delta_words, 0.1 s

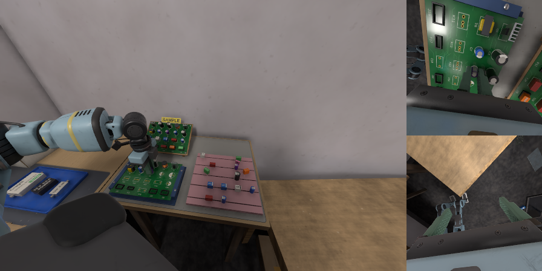R 424 254 -94, 0 100 0, 85 0 -53, 110. L -215 437 366, 0 100 0, 14 0 99, 14. Base. Head 32 36. Camera 472, 0 59 81, 100 0 0

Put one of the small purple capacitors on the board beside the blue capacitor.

R right 0 L down 1 open 15 B500500500 E499500
